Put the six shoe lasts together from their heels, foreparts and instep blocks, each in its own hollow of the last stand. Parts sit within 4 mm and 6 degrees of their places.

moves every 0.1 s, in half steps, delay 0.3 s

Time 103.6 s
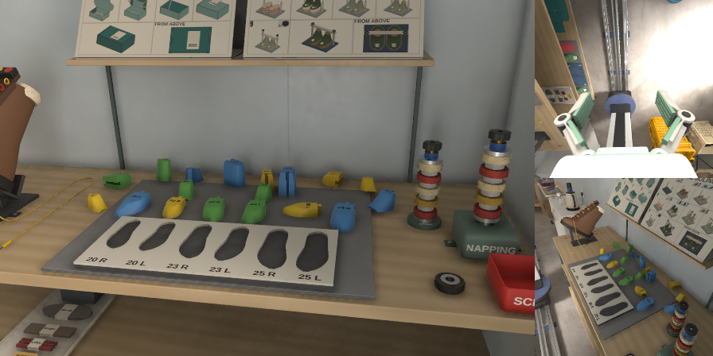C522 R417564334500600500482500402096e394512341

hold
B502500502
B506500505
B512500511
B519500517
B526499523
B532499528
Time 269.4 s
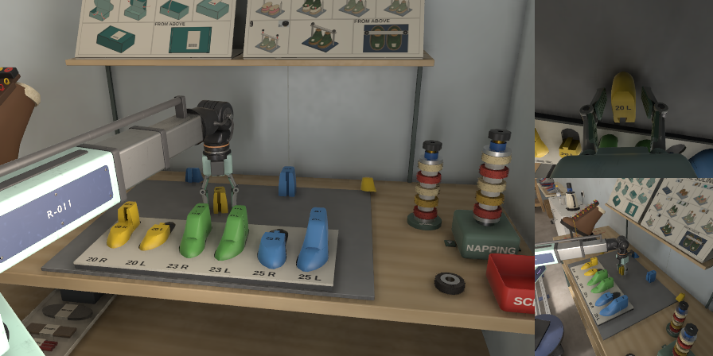C522 R467626526500600500600500509057e457570503

hold
hold
hold
hold
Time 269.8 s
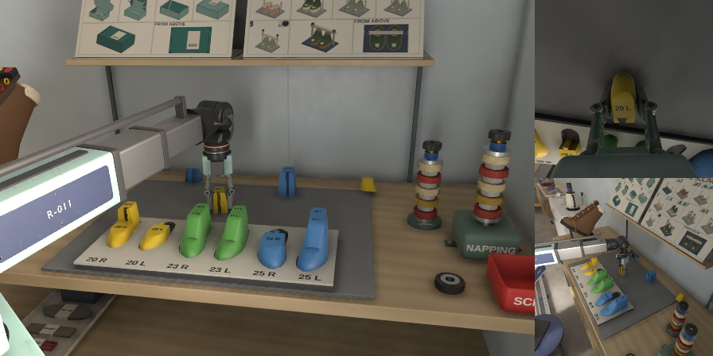C522 R467626526500600500600500509035e457570503

R490486490500502503500
R476470475500506503500
R452456451501512504500
R431454426500518507500
R413456405501522512500
R403462393501524514500
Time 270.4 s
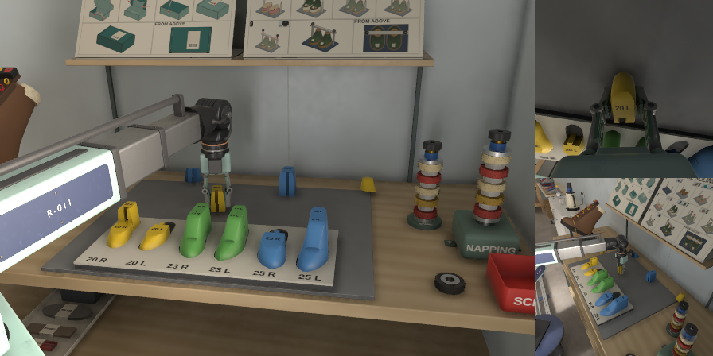C522 R465624524499600500600501507035e456569502

R402470391501526514500
R408480399500524513500
R427492420497520510500
R448500444498514507500
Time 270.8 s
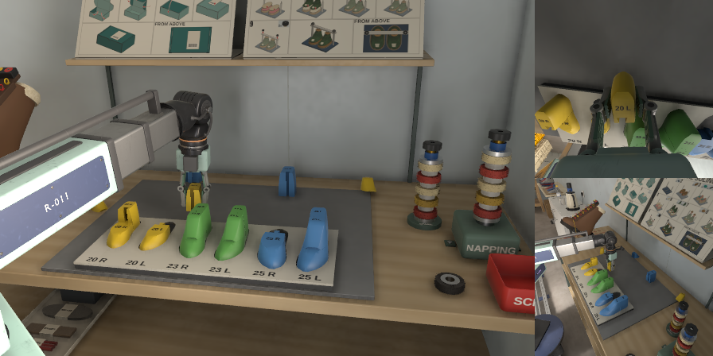C522 R452617509493600502600507495035e447563488

R470504467
hold
hold
hold
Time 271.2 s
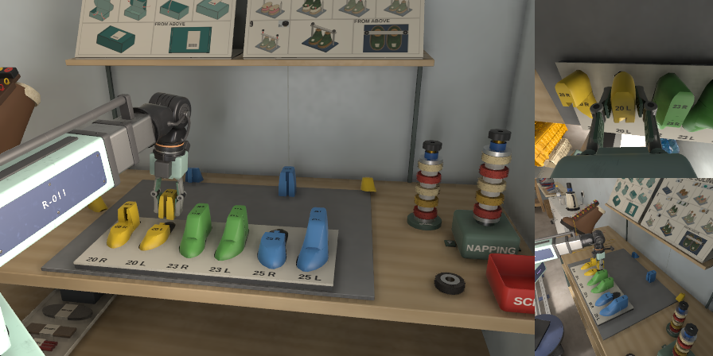C522 R440615496488599502598512485035e438562473

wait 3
R500504500503498500500
R500510500
R500512500
R500512500502498499500
R498508497
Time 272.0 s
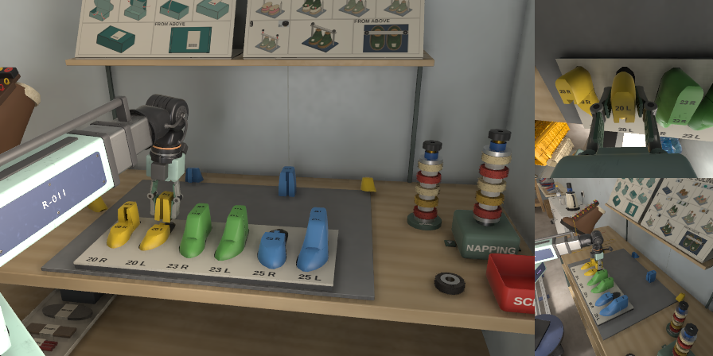C522 R439616495488599502598512484035e436562471

R494506495
R492504496498500494500
R494506499497500490500
R496506501497500482500
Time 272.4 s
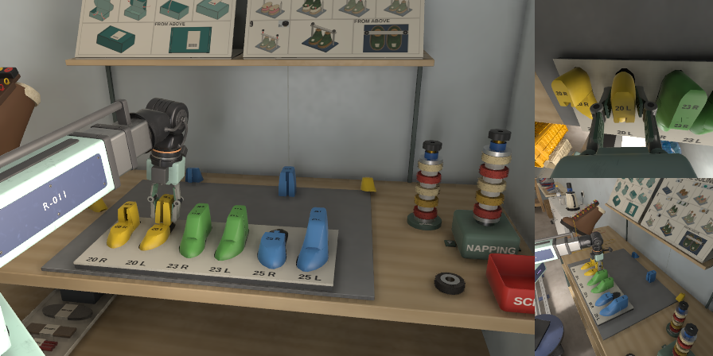C522 R439618495488599503598512485035e436564470

R498506501497500480500
R498506501498500484500
hold
hold
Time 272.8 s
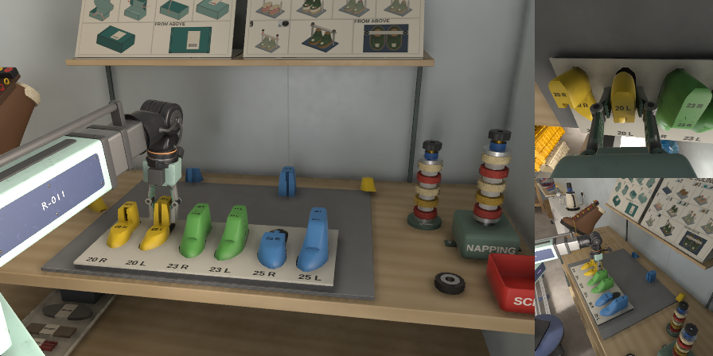C522 R438618494493600502599507485035e433564470

hold
hold
R500510500
R500520500500502500500
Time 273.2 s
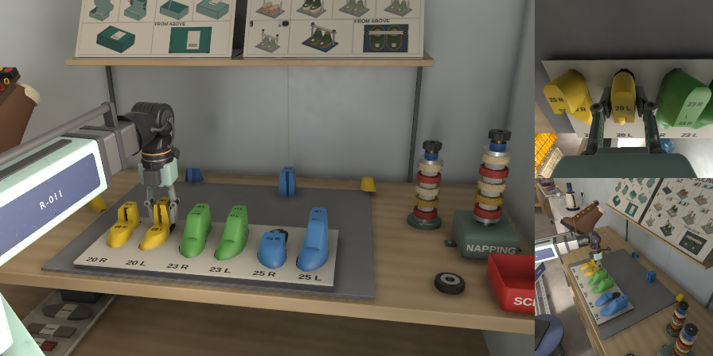C522 R438619494500600501599500485035e430565471

R500524500
R500520500
R500512500
R500508500
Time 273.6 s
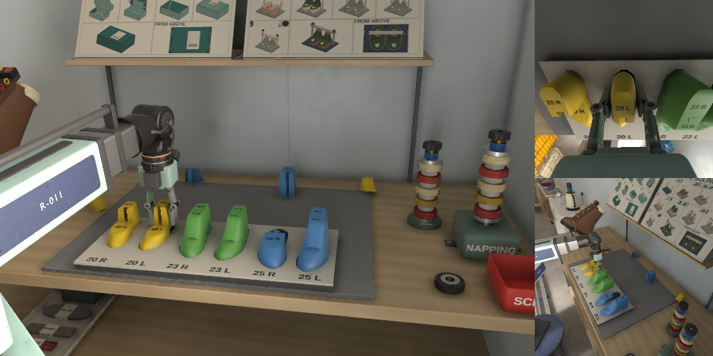C522 R438621494500600501599500485035e430566471

hold
hold
R500502500500500500518
hold
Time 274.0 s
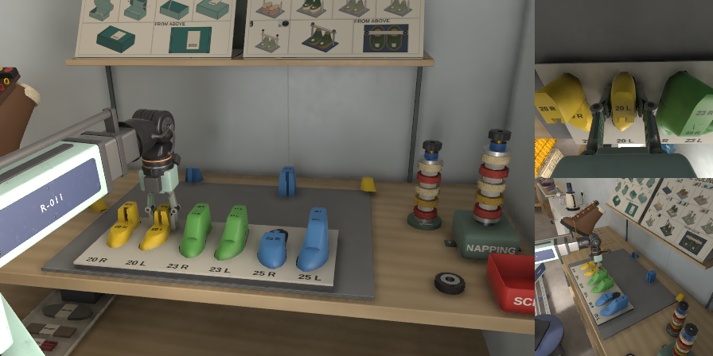C522 R438623494500600501599500484035e430568471

hold
hold
hold
hold
R500478500
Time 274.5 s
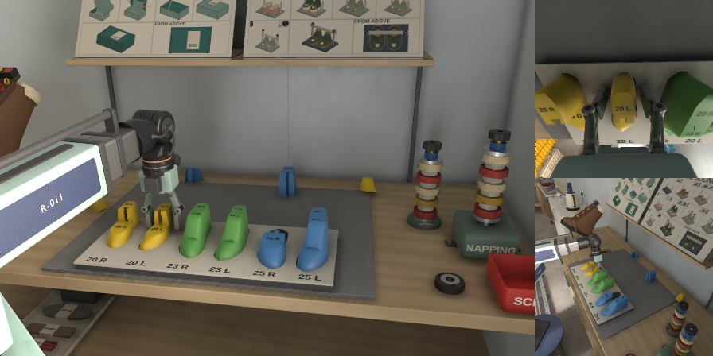C522 R438623494500600501599500484053e430568471

R500456500
R500436500
R502426499
R510430490
R524440479
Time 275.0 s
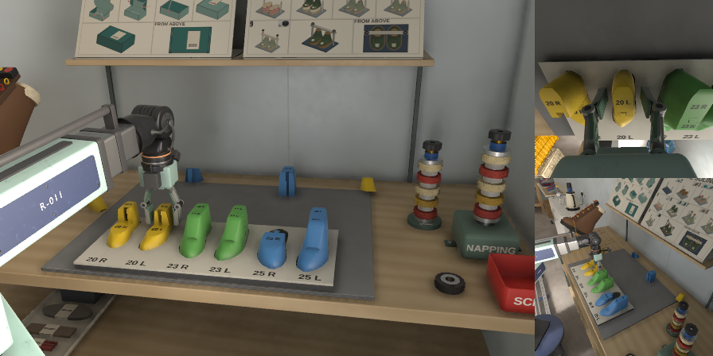C522 R438619494500600501599500484053e430566471

R550456457
R576468437500500500512
R601480425
R619488425
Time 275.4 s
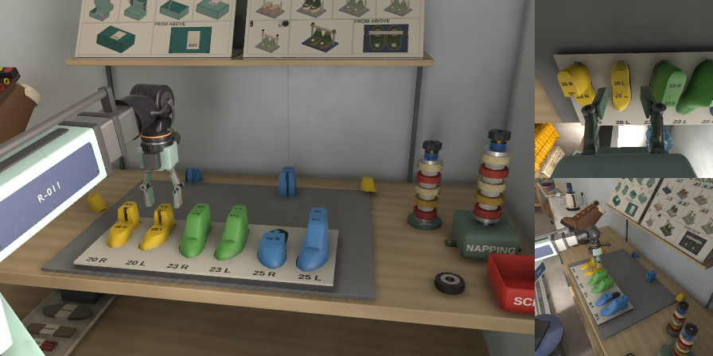C522 R440608493500600501599500484053e431557470

R632498439
R641502461
R645506495
R642510528
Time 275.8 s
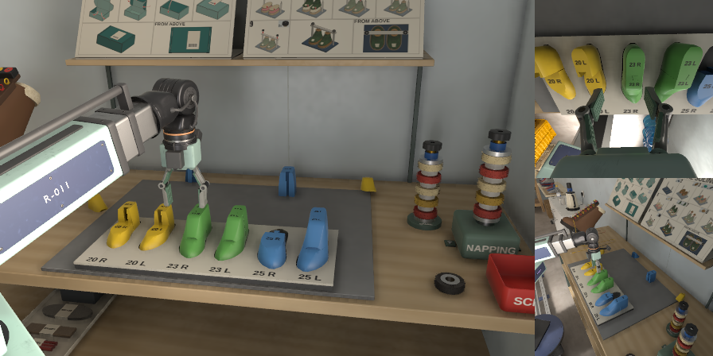C522 R456605481500600501599501484065e443553461

R631514563
R616516590
R600516612499500498500
R586516626
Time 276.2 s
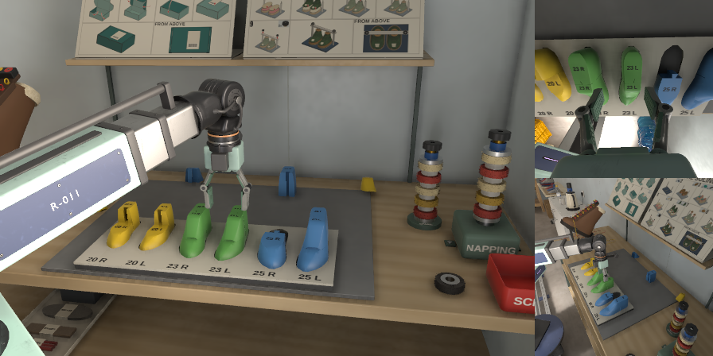C522 R479606481499600501599501484065e462553460

R573516633
R564514640
R556514643500500500500
R550514645
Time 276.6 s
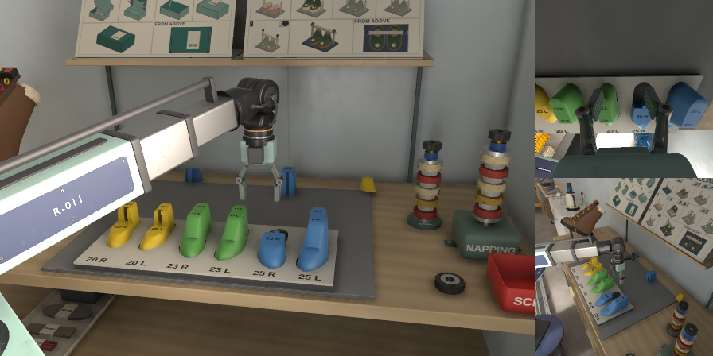C522 R495609499500600500599500484065e479555477

R543510646
R539506647
R533504643
R529502631
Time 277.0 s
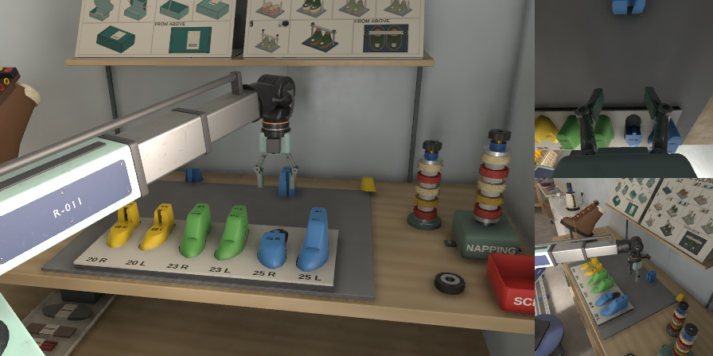C522 R504611522500600500599500484065e489557499

R522500604
R514498575
R509498541
hold
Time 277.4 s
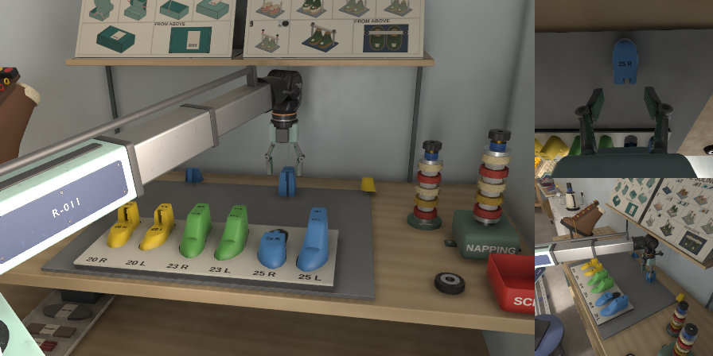C522 R509612545500600500599500484065e495557522

hold
hold
hold
hold
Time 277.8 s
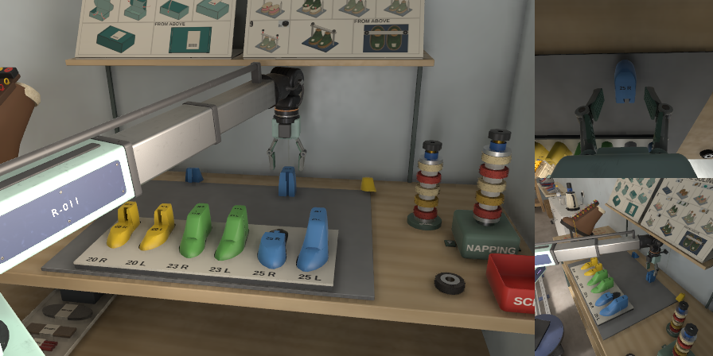C522 R511611552500600500599500484065e498557531

hold
R502514499
R502530496500502500500
R504546495
R502554496
R500554497
R502554499
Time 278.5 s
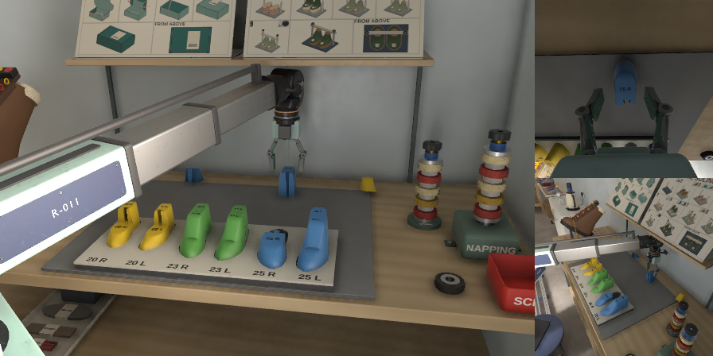C522 R511613552500600500599500484065e498558531

R500544500
R500532500
R500520500
hold
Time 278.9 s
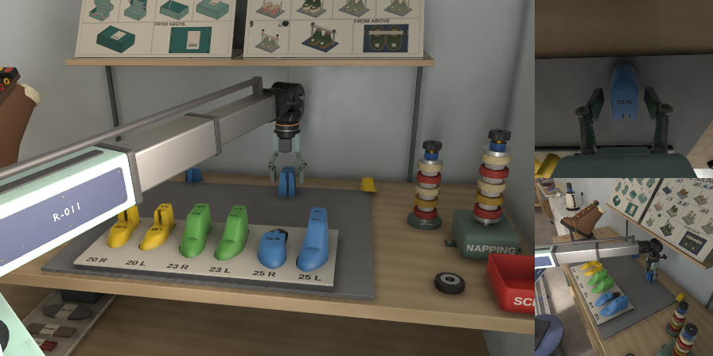C522 R511622551500600500599500483065e498566530

hold
R500500500500500500467
R500502500
hold
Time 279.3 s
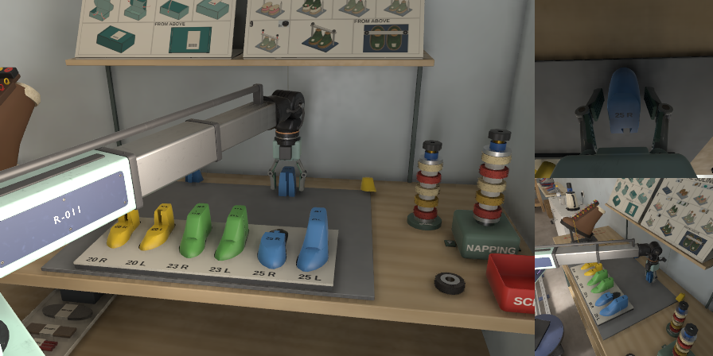C522 R511626551500600500599500483065e498570530

hold
hold
hold
hold
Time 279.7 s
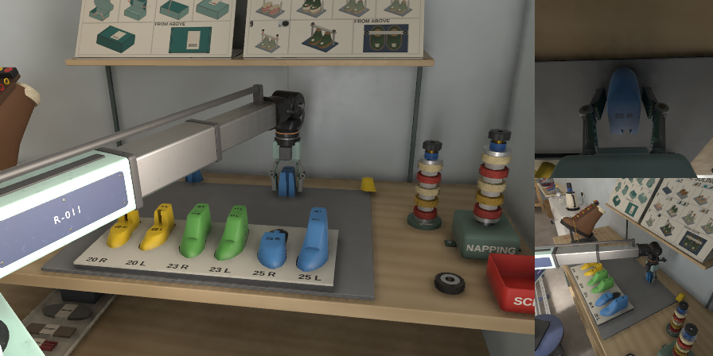C522 R511626551500600500599500483048e498570530

hold
R498478484
R496456465
R491442429501500504500
R487444394
R485456365500502507500
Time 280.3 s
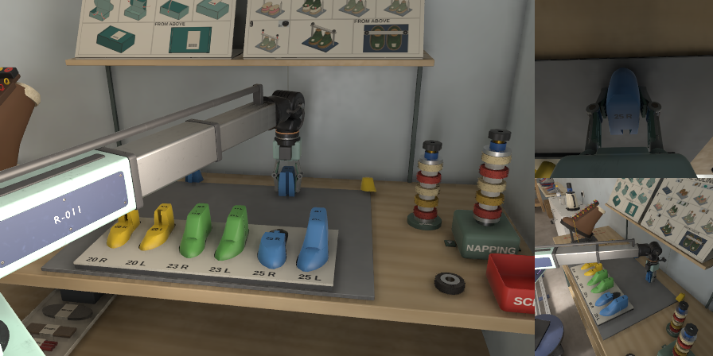C522 R511625550500600500599500483043e498570530

R482466348500502507500
R482476341502502509500
R482482338502500509500
R481488336502500509500
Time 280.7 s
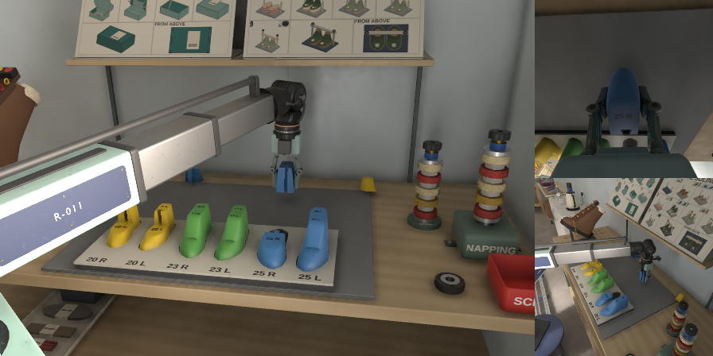C522 R509616533497600501598503483043e497562516

R480494339500500507500
R480498345500502507500
R484500357500502507500
R486502385
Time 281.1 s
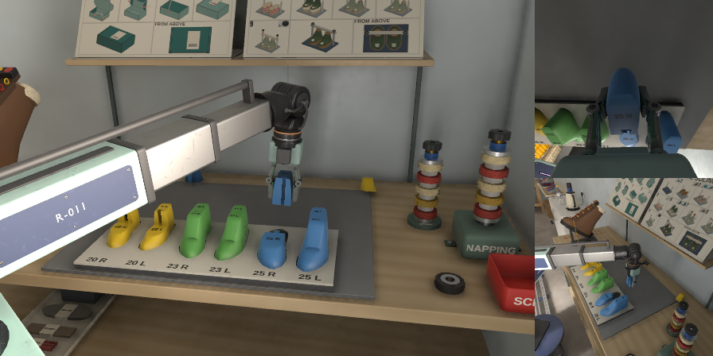C522 R507614507492600502598508483043e495560490

R489504420
R493504455500500503500
R499502478
hold
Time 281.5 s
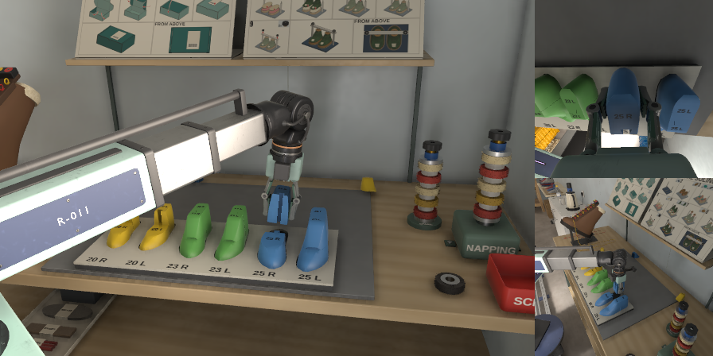C522 R504614485489599503598512482043e493560468

hold
hold
hold
hold
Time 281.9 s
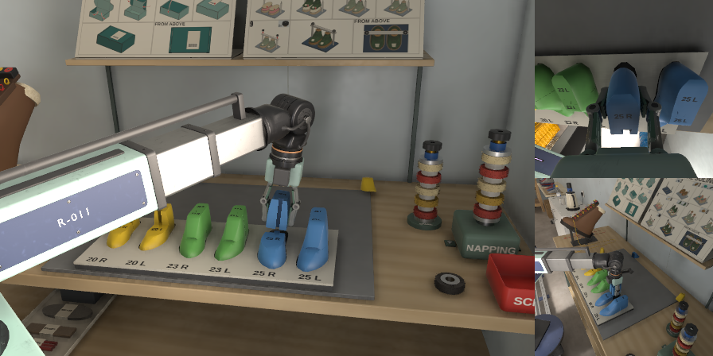C522 R504614481488599503598513482043e493561462

R500504500500502500500
R501508502
R501512502
R500512500
R496508498
R492504496
R492504496501502494500
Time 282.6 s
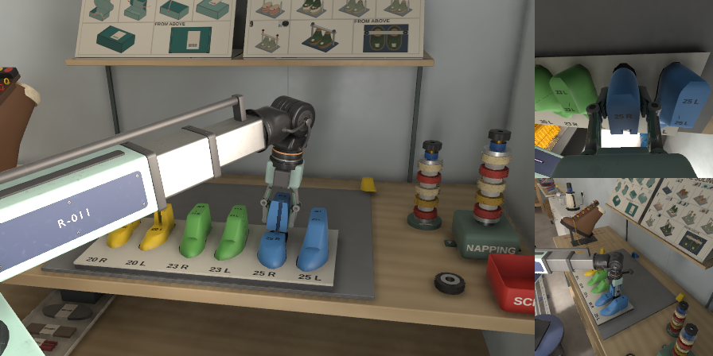C522 R504616481488599503597513481043e493561463

R494506499499502488500
R497506500497500482500
R498506501494500479500
hold
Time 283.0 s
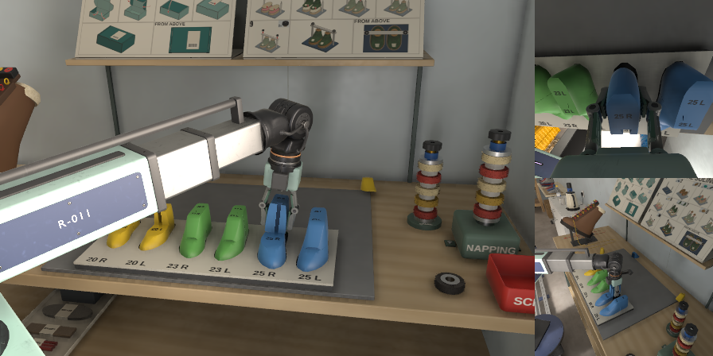C522 R503617481489599503597511480043e492562462

R498502501498500491500
hold
hold
hold
